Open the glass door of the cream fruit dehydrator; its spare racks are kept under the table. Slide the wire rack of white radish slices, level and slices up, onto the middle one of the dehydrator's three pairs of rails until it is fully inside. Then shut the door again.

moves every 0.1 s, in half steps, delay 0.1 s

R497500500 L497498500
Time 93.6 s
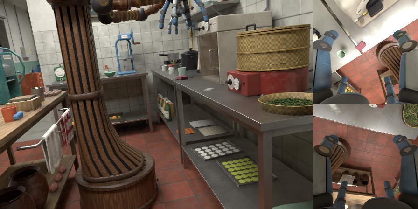C513 R534476551501600500459501409195t500390679i609500679m500609679r391500679e537425652 L555472762507600497533494406195t500610679i610500679m500390679r390500679e474424833

Le502490499
Le496462498
L498498497e493446498
R498498497 Le493452498
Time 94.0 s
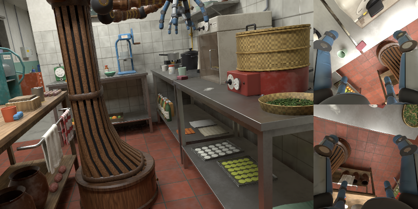C513 R534476551501600500459500409195t500390679i609500679m500609679r391500679e537425652 L555472762507600497534495406195t500610679i610500679m500390679r390500679e473420833

Le494448495
Le494448492
Le494452492
Le494452489
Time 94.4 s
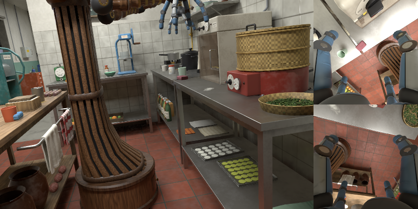C513 R534476551501600500459500409195t500390679i609500679m500609679r391500679e537425652 L555472762507600497534495406195t500610679i610500679m500390679r390500679e471407832

L497498500e495450486
Rt500501500i499500500m500499500r501500500 Lt500499500i499500500m500501500r501500500e495452486
R496506495497494500500t500507500i494500500m500494500r506500500e497494510 L496498498493498500500t500493500i493500500m500507500r507500500
R496514491491488502500t500512500i488500500m500488500r512500500e495498516 L493502498487494502500t500488500i488500500m500512500r512500500e493514510
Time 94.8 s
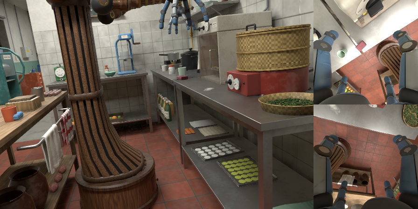C513 R534476551501600500460500408195t500391679i609500679m500609679r391500679e537425652 L555472762507600496534494406195t500609679i609500679m500391679r391500679e468396830

R494520489488480504500t500511500i489500500m500489500r511500500 L489508498478490504500t500489500i489500500m500511500r512500500
R495526486484474505500t500508500i489500500m500489500r511500500 L488510497474488505500t500492500i489500500m500511500r511500500
R495532484481472504500t500505500i489500500m500489500r511500500 L485512496470486507500t500495500i489500500m500511500r511500500
R496534481481470504500t500505500i489500500m500489500r511500500 L485512494468486507500t500495500i489500500m500511500r511500500
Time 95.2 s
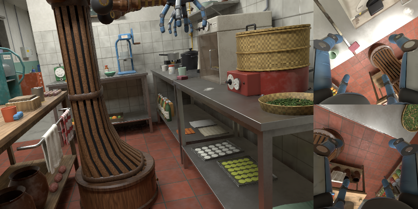C513 R534481548499599490476490404170t500405679i594500679m500594679r406500679e536428656 L552473760505598480541480411170t500596679i594500679m500406679r406500679e464401834

R494536479479470506500t500506500i489500500m500489500r511500500 L485512494466486505500t500494500i489500500m500511500r511500500
R492534479479470506500t500507500i489500500m500489500r511500500 L484512492468486507500t500493500i489500500m500511500r511500500
R493534480481470504500t500508500i489500500m500489500r511500500e484554529 L484512492466486508500t500492500i489500500m500511500r511500500
R494536479481470504500t500508500i489500500m500489500r511500500e483552528 L485512494466486508500t500492500i489500500m500511500r512500500
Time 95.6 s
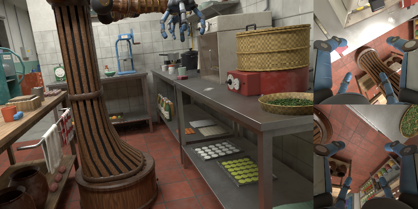C513 R533489543499597475500475403149t500412679i581500679m500581679r419500679e534440661 L550476758503590457552462424149t500588679i581500679m500419679r419500679e458414841

R494536479479470506500t500509500i489500500m500489500r511500500e480558527 L484514492468486507500t500491500i488500500m500512500r512500500
R494536479479470506500t500509500i489500500m500489500r511500500 L484514492468486507500t500491500i488500500m500512500r512500500
R493536478480470503500t500509500i488500500m500488500r512500500 L484512492468486507500t500491500i488500500m500512500r512500500
R492536479480470503500t500509500i488500500m500488500r512500500 L484512492468486507500t500491500i488500500m500512500r512500500
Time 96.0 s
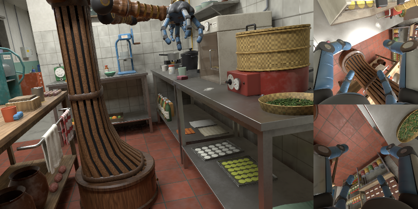C513 R533497538503592460523461411125t500423679i568500679m500568679r432500679e530452666 L547479756505576436562447442124t500577679i567500679m500433679r433500679e450430846

R492536479479468506500t500510500i488500500m500488500r512500500 L484512492466484505500t500490500i488500500m500512500r512500500
R493536478479468506500t500511500i487500500m500487500r513500500 L483514490468484507500t500489500i488500500m500513500r512500500
R493536478481470504500t500512500i487500500m500487500r513500500 L483514490468486507500t500488500i487500500m500513500r513500500
R493536478481470504500t500512500i487500500m500487500r513500500 L484514489468486507500t500488500i487500500m500513500r513500500
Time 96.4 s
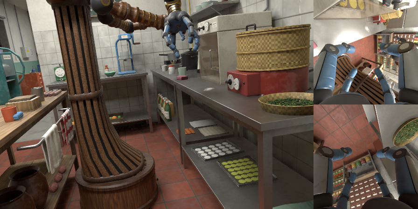C513 R531505533510585448545450426098t500436679i553500679m500553679r447500679e524467670 L544482755510559420571439464097t500564679i553500679m500447679r447500679e440447848

R493538478481470504500t500513500i487500500m500487500r513500500e460572507 L486516491468486507500t500487500i487500500m500513500r513500500
R492536479481470504500t500513499i487500499m500487499r513500499 L484514489466486508500t500487500i487500500m500513500r513500500
R492536479481468504500t500513499i487500499m500487499r513500499 L486516485467484510500t500487500i487500500m500513500r513500500
R492536476481468504500t500513500i487500500m500487500r513500500 L492518479470482510500t500487500i492500500m500506500r506500500
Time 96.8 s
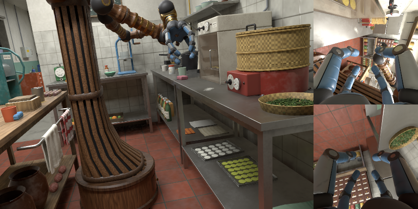C513 R531513529520577440562442447066t500452679i538500679m500538679r462500679e515484670 L541484752517537409577437489066t500548679i538500679m500463679r463500679e430465846

R493536478481470504500t500512500i489500500m500489500r511500500 L496520468471482512500t500487499i493500499m500507499r506500499
R493536478481470504500t500511500i495500500m500495500r505500500 L501524462474482515500t500487499r504500499
R496534478482468506500t500512500i496500500m500496500r504500500 L506526458478480517500t500497498i492500497m500508497r508500497
R496532475483468508500t500502499i494500498m500494498r506500498 L510526453480478520500t500501500i499500500m500501500r501500500
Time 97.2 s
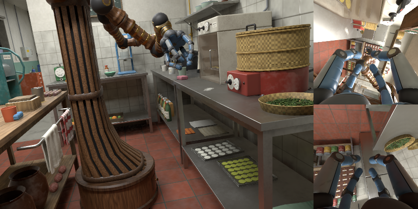C513 R530520524532569435575439472040t500467679i527500679m500527679r473500679e502503667 L541489745527520406583446513042t500532678i530500679m500470679r470500679e422481841

R501530474484468509500t500501500i499500500m500499500r501500500e444564465 L511526447480478523500t500497501r500500501
R502526473487468512500t500504500i499500500m500499500r501500500 L512526446481478522500t500492498i492500496m500509496r509500496e496526485
R504522475488468514500t500507498i492500496m500492496r508500496 L513526448481478522500t500500501i501500500m500499500r499500500e499524486
R506518475488470514500t500501500i501500500m500501500r499500500 L513526448480478520500t500499501i502500501e503518488
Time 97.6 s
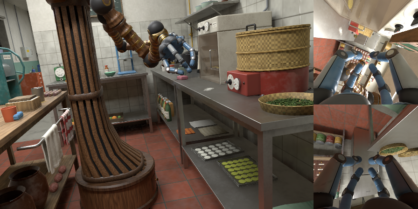C513 R531526519542565436584445499033t500472679i524500679m500524679r476500679e489518659 L545495734540511409587464534033t500528678i525500677m500476677r476500677e420488837

R506516475488470517500t500499500i501500500m500501500r499500500 L512528446480478520500t500495498i494500498m500506498r506500498e508512491
R506516475488470517500t500506498i493500497m500493497r507500497 L512528446481478522500t500499500i502500501m500497501r497500501e513512490
R508516474489468516500t500502500i502500501m500502501r498500501 L512526446481478522500t500500501r498500501e515516486
R508516474489468516500t500503499i495500498m500495498r505500498 L513526448481478522500t500503501
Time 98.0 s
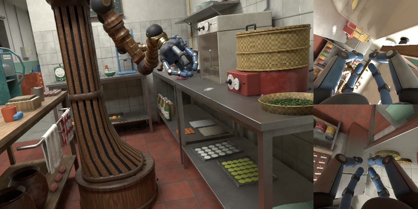C513 R534530514548565440587457524024t500476677i520500676m500520676r480500676e479528648 L549501723553504415584485552032t500527678i524500677m500476677r475500677e421492834

R507514472488470517500t500498502i506500503m500506503r494500503 L512526446481478522500t500501500
R508514474488470517500 L512526446481478522500m500499501
R508514474488470517500e476516448 L513526448481478522500
R506514475488470517500e488510454 L512526446481480522500
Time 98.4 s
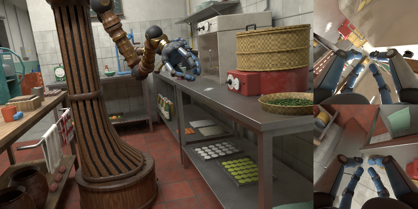C513 R536533508552567446584473547028t500475679i523500679m500523679r477500678e470534634 L553507712566502425575508566039t500529678i528500678m500471679r472500678e425496831

R508514474489470516500 L513526448481480522500
R508514474489470516500 L513526448481478522500
R506514475488470517500 L513524448481478522500
R508514477488470517500 L512524446480478523500
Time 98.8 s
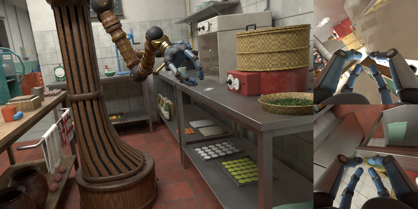C513 R538537503554569453573489567029t500475679i524500679m500524679r476500679e470536624 L557513701576503435561530573039t500529678i528500678m500471679r472500678e433501825

R507514480489470516500 L512524446480478523500
R507516482491470514500e520490473 L513526448481478522500
R505520486492468516500e521490474 L513526448481478522500
R502522493495468516500e517490472 L513524448481478522500
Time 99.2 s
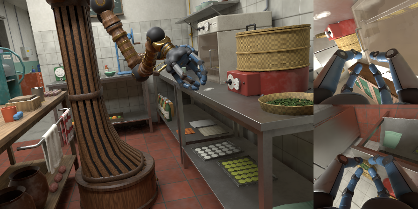C513 R540541499556573460555503583029t500475679i524500679m500524679r476500679e473534617 L561519689585508448542550576039t500529678i528500678m500471679r472500678e440512813

R500526500498470514500e514492472 L513522450483480520500
R499526506502472513500 L511520454482480519500
R499522508503476510500 L510518463485482516500
R498516507502480509500 L507512472490488513500
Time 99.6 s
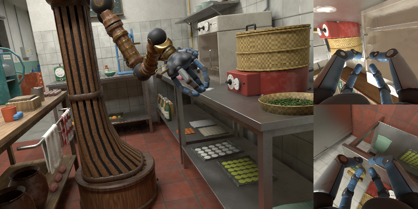C513 R541547499555579473534509594029t500475679i524500679m500524679r476500679e476533611 L564525679590515459522566572039t500529678i528500678m500471679r472500678e443524795

R496508505502488506500 L502506486493492508500
hold
R498498504
hold
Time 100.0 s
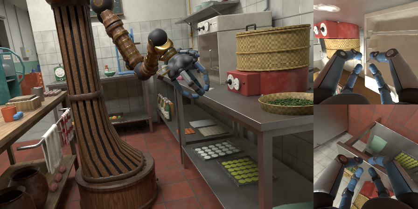C513 R541550500554581477527509596029t500475679i524500679m500524679r476500679e477532608 L565526676591518463515570570039t500529678i528500678m500471679r472500678e442528787

L498498501
R497498500
hold
R496496501 L497496502
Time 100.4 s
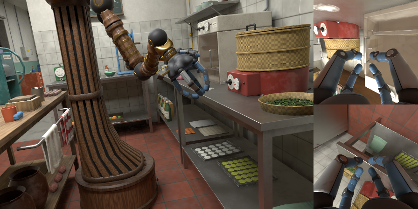C513 R541550500554581477527509596029t500475679i524500679m500524679r476500679e477532608 L565526676591518463515570570039t500529678i528500678m500471679r472500678e443528787

hold
hold
L498498501
hold
L503498498
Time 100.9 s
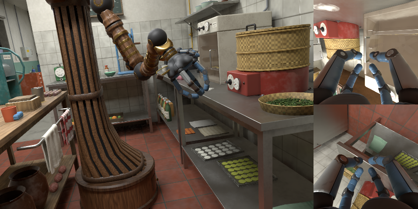C513 R541550500554581477527509596029t500475679i524500679m500524679r476500679e477532608 L565526676591518463515570570039t500529678i528500678m500471679r472500678e443528787

L520502493
L538504484e533496478
L553506478e544494469
L562506473e550496463
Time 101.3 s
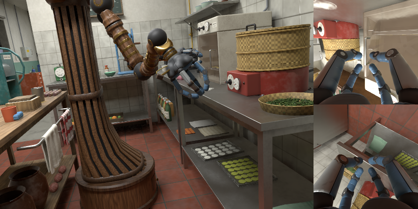C513 R541549500554581477527509596029t500475679i524500679m500524679r476500679e477532608 L572527673591518463515570570039t500529678i528500678m500471679r472500678e446528784

L562506473e552494463
L556504475
L546504481
L530502487
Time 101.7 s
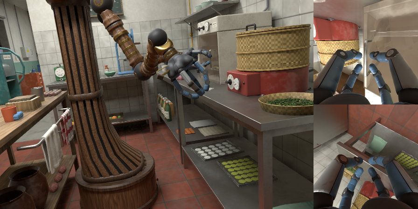C513 R541550500554581477527509596029t500475679i524500679m500524679r476500679e477532608 L586529667591518463515570570039t500529678i528500678m500471679r472500678e457527776

L514498495
hold
hold
hold
hold
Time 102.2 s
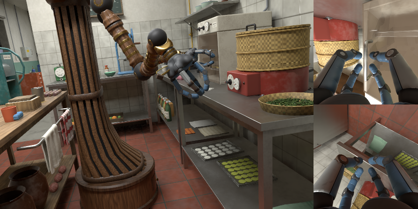C513 R541550500554581477527509596029t500475679i524500679m500524679r476500679e477532608 L589529666591518463515570570039t500529678i528500678m500471679r472500678e461526774

hold
L497500502
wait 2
Lm500501500
Lt500494501i495500501m500507500r506500501
Lt500489501i490500501m500510500r510500501
Lt500496498i494500497m500507497r506500497
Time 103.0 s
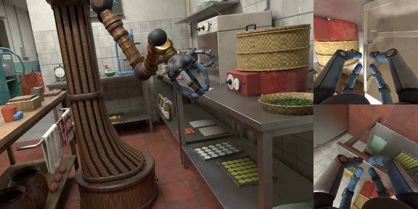C513 R541550500554581477527509596029t500475679i524500679m500524679r476500679e477532608 L589529666591518463515570570036t500528679i528500679m500472679r472500679e461526774

Lt500498499i498500499m500502499r502500499
Lt500499499i499500499m500501499r501500499
Lt500490496i488500495m500511495r512500495
Lt500482491i476500487m500523487r524500487
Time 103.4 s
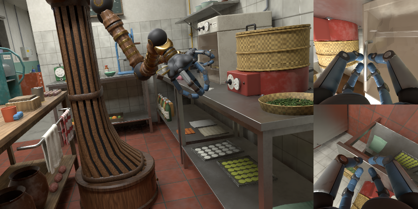C513 R541550500554581477527509596029t500475679i524500679m500524679r476500679e477532608 L589529666591518463515570570024t500522678i522500678m500479678r478500678e461526774

Lt500480488i471500481m500528482r529500481
Lt500486492i477501485m500520487r520500486
Lt500490494i481500488m501517489r516501490
R498502504500494503500 L482498506500504500500t500511506i510500506m501489507r488501507
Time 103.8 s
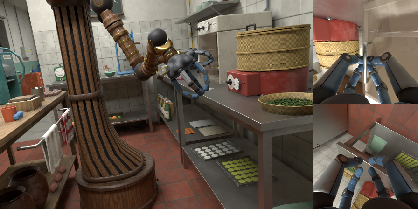C513 R541550500554581477527509596029t500475679i524500679m500524679r476500679e477532608 L589529665591518463515570570000t500510673i510500673m499490672r492499672e461526774

R498510507502488506500 L459498506500510500500t500507504i506500504m500493505r492501505
R497518510504482509500 L439498505501514502500t500499500i495500497m501503498r502501499
R497524510504476512500 L424496505501518502500t500487493i481500489m500518489r517500490e481484562
R498530511502472513500 L413498510501520502500t500489493i482501489m500516490r516500490e479476576
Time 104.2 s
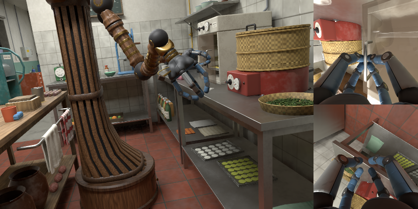C513 R541552501552584483518508598029t500475679i524500679m500524679r476500679e478531606 L581529666589518457519570569011t500516677i515499677m500485676r486500676e457526779

R498532514504470515500 L409500518501522502500t500494496i488501493m500510494r510500494
R498532514506470515500 L407498522501524502500t500497499i492500496m500507497r507500497
R498532514506470515500e500492467 L408498527502524503500t500497499i493500496m500506497r506499497
R498532514504470515500e489496466 L410500533502524503500t500497499i494500497m500505498r505499498
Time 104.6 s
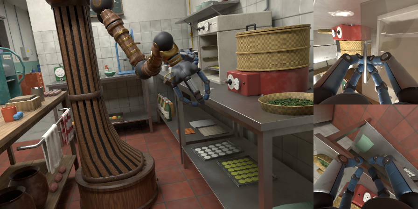C513 R540560504544590497495505600029t500475679i524500679m500524679r476500679e480529601 L561529668581519444529569566003t500512675i511500675m500489674r490501674e450520796

R498532514504470515500e488496467 L410500537502524503500t500498499i495500497m500504498r504499498
R500532513505470514500e492494466 L411500541501526502500t500499500i498500499m500501500r501499500
R500532513505470514500e494494465 L415500546501526502500t500501501i501500500m500499501r499500501
R500530513505472514500e489496466 L420500550502524503500t500505503i507500504m500493504r492500504
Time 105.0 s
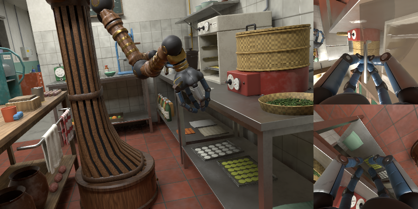C513 R540568507533594510471500596029t500475679i524500679m500524679r476500679e478528593 L541529675570522432539569561005t500513676i511500675m500488675r489500675e443509815

R501528512502474513500e478498461 L427498549502522503500
R498526511504476512500e468498457 L434498549501520502500t500504502
R497526512504476512500e465496454 L438500551501520502500
R498526511503476510500e467494452 L441500554501522502500i501500500
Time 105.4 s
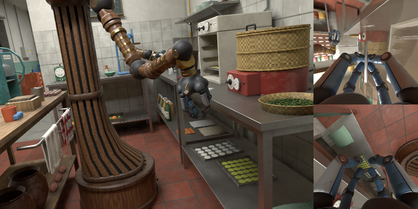C513 R540576510519596519452492588029t500475679i524500679m500524679r476500679e473527584 L525529685558524422547569556016t500518679i518500679m500482679r482500678e435494830

R501526512504476509500e470490450 L441500561501522502500
R500526513506476511500e473486448 L437498569501524502500
R498522511504480509500e478484454 L439498575501524502500
R499516508502486506500e484486465 L443500580503524500500
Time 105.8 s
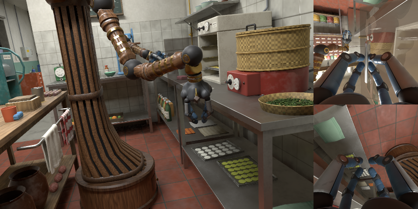C513 R540582513505597524438484577029t500475679i524500679m500524679r476500679e467525573 L512529698545525415554569549018t500519679i518500679m500482679r481500679e427478841

R498508504501492502500e492490479 L448500584503526500500
R498502501e498496491 L453500588501526502500
L459500588501524502500
R500496503500500500500 L463500590503524500500
